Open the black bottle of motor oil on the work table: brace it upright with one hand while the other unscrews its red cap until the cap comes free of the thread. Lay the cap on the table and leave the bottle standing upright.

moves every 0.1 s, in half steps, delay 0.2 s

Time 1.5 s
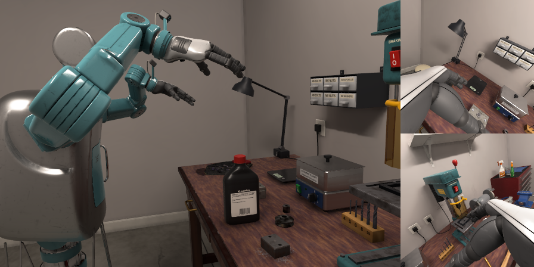C509 R513493433565554553562502422096t515488623i521606624m504606625e448506368 L483515556570553453453484413096t515512623i521394624m504394625e418522615

hold
L501500498
L508504491506506500500
L518512476516514500500
L529522459526522501500
L541530443536530501500e541500477
L548540428545540499500e548500465
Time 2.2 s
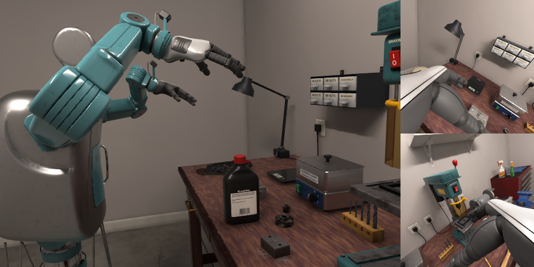C509 R512493433565554553562502422096t515488623i521606624m504606625e448506368 L485516553568555452449488415096t515512623i521394624m504394625e420522614

L550552414557546498500e555502460
L549564402568552495500e561504450
L545574391579558491500e564504444
L539584386588564486500e563502435
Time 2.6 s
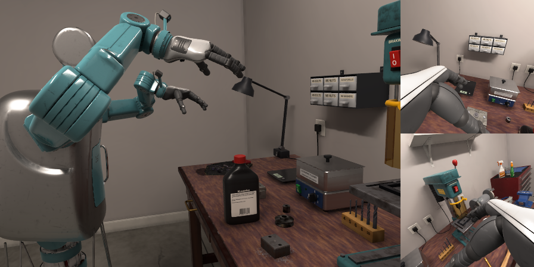C509 R513493433565554553562502422096t515488623i521606624m504606625e448506368 L494525539555571456428513431096t515512623i521394624m504394625e430523607

L532590385595568481500
L522594388600570475500
L514594394604570470500
L505592402602568466500
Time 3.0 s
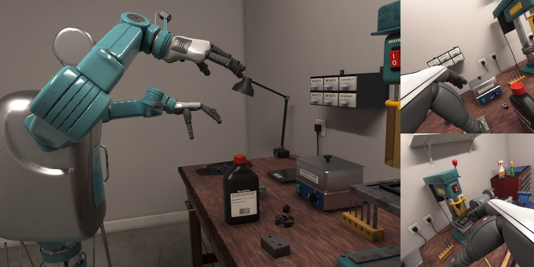C509 R513493433565554553562502422096t515488623i521606624m504606625e448506368 L502542517548586484412546488096t515512623i521394624m504394625e443523594

L499586412599566464500
L491578424592564463500
L489568436584558464500e521500442
L487558447571550466500
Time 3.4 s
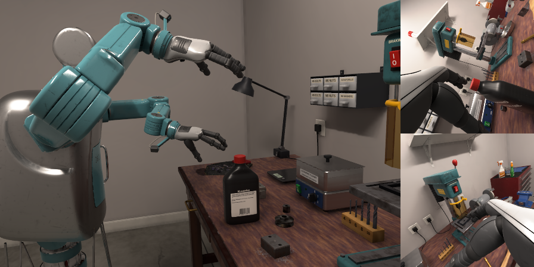C509 R513493433565554553562502422096t515488623i521606624m504606625e448506368 L505561498567572518436544563096t515512623i521394624m504394625e453522578

L488546458557540470500
L491532471542530478500
L493520484526520488500
L498510493512510495500
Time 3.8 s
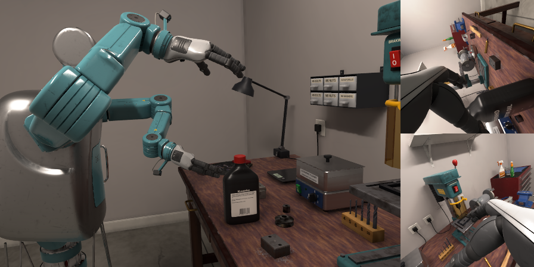C509 R513493433565554553562502422096t515488623i521606624m504606625e448506368 L504572487589542520473510596096t515512623i521394624m504394625e457522566

hold
L500500500
hold
hold
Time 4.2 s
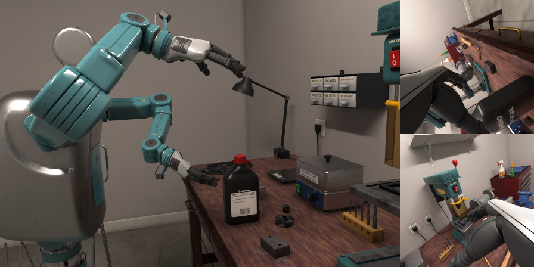C509 R513493433565554553562502422096t515488623i521606624m504606625e448506368 L503575484593534516483499599096t515512623i521394624m504394625e457521564

R502508510500504503500t500504501i500497501m500496500
R502518523500510506500t500509501i500491501m500491500
R504532545499518510500t500511501i500489501m500488500
R504542564500526516500t500512500i500488500m500488500e564458567
R505552586500534521500t500507501i500497500m500498500e567430594
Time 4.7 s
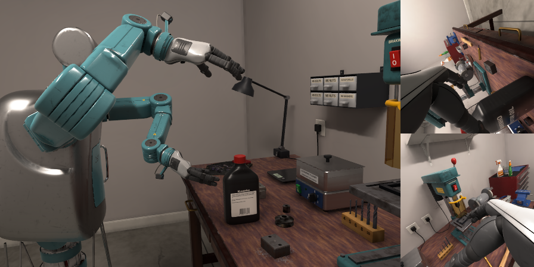C509 R513495435566555551559504420094t515493624i521601626m504602625e451505370 L503574484593534516483500598096t515512623i521394624m504394625e457521564

R504558600500538524500t501526499i500484500m500492499e561412620
R504562609499542526500t500502500i500499500m500499500e551410641
R504566609499544526500t501517498i500489500m500492500e537418657
R506570607501544527500t499489499i500505499m500500501e520432662
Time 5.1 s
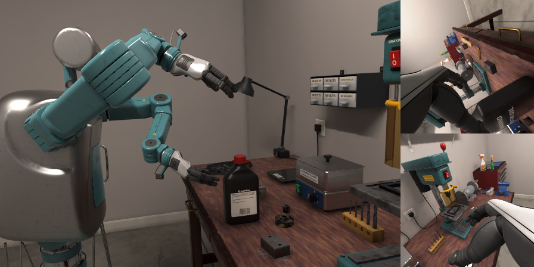C509 R514506451567565536539511409066t515509625i521588626m504592625e464492389 L503574484592534517483500598096t515512623i521394624m504394625e457521564

R510574606501544527500m500501500e509452665
R516580595501544527500e501476662
R521586581500542524500t500495500e504510646
R524582558502536523500e514542610
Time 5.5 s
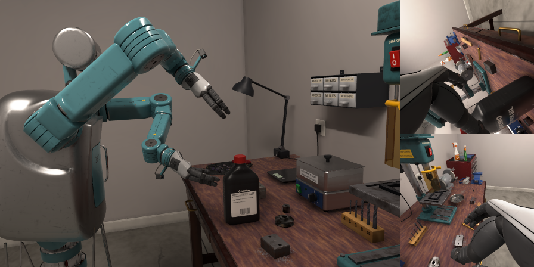C509 R515521472562577514505514401063t515509624i521587625m504588626e469478422 L503575484592534517482500598096t515512623i521394624m504394625e457521564

R525574535503528518500e522556576
R521554515502520513500
R515534505499512507500
R509516502500506503500
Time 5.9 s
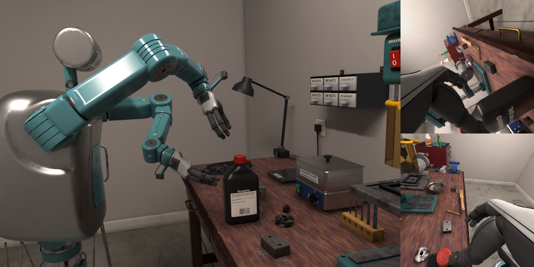C509 R519538485550587499476513404070t515504624i521589625m504590625e471484447 L503575484592534517483500598096t515512623i521394624m504394625e457521564

R504506501 L500500500
hold
hold
R500500500t500501500i500498500 L507502501t500496501i500505501m500505500e498518509
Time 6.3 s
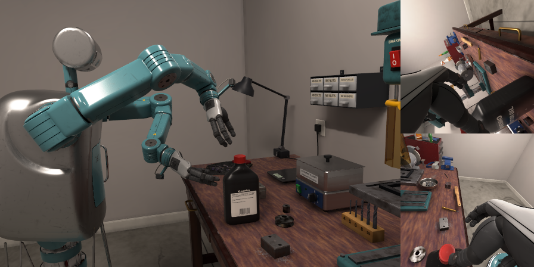C509 R521543485547588496469512406070t515504624i521589625m504590625e473489451 L503574484592534517483500598096t515512623i521394624m504394625e457521564

R502502501t501512500i500492500m500496500 L516506503e497526513
R504506501499500502500t500503500i500497500m500498500 L530512505t500496501i500506501m500505500e497530513
R506508502t500507500i500495500m500497500 L543516505498500499500t500494500i500505500m500505500e498522506
R507510504497500503500t500498500i500502500m500498500 L554520507t500494500i500505500m500505500
